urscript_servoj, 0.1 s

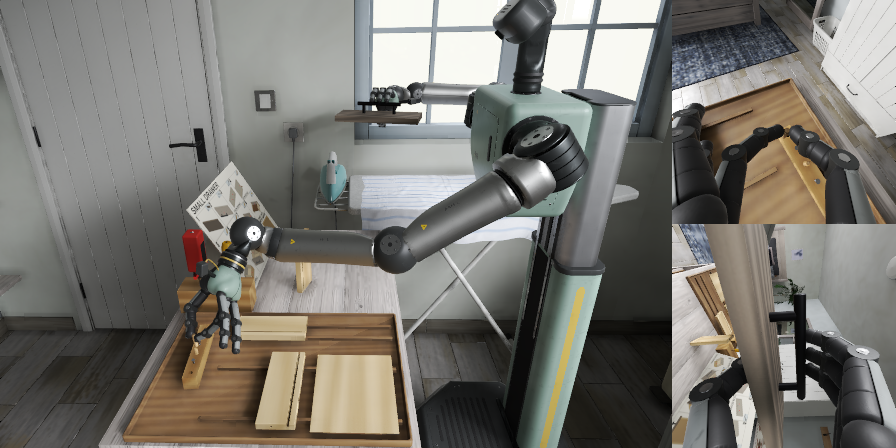R joints 95 115 -93 119 -9 71 84, 375 -348 443, 26 96 -2, 1 2 100, 47, tips 0 -35 145, 23 30 146, 0 30 146, -23 30 146. L joints 54 9 -45 46 58 -79 119, 779 360 129, 37 66 -65, 87 -49 0, 4, tips 0 15 145, 23 -90 138, 0 -7 146, -23 -90 139. Torso joints 742. Base. Camera 453 1106 725, 4 -91 -42, -100 -4 -2
servoj([1.6667, 2.0145, -1.6238, 2.0799, -0.1601, 1.2342, 1.4590]) # right
rq_move(160) # right
set_thumb([0.000, -0.035, 0.145]) # right
set_index([0.023, 0.030, 0.146]) # right
set_middle([0.000, 0.030, 0.146]) # right
set_ring([-0.023, 0.030, 0.146]) # right
servoj([0.9498, 0.1576, -0.7812, 0.8037, 1.0192, -1.3733, 2.0741]) # left
rq_move(246) # left
set_thumb([0.000, 0.015, 0.145]) # left
set_index([0.023, -0.090, 0.138]) # left
set_middle([0.000, -0.007, 0.146]) # left
set_ring([-0.023, -0.090, 0.139]) # left
set_torso([0.742])
set_base([0.000, 0.000, 0.0000])

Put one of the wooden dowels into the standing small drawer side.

servoj([1.6676, 2.0143, -1.6240, 2.0789, -0.1591, 1.2346, 1.4604]) # right
rq_move(189) # right
set_thumb([0.000, 0.002, 0.131]) # right
set_index([0.023, 0.011, 0.140]) # right
set_middle([0.000, 0.010, 0.140]) # right
set_ring([-0.023, 0.010, 0.141]) # right
servoj([0.9493, 0.2333, -0.9293, 1.0122, 1.1963, -1.5502, 1.9207]) # left
rq_move(255) # left
set_thumb([0.000, 0.012, 0.144]) # left
set_middle([0.000, -0.002, 0.145]) # left
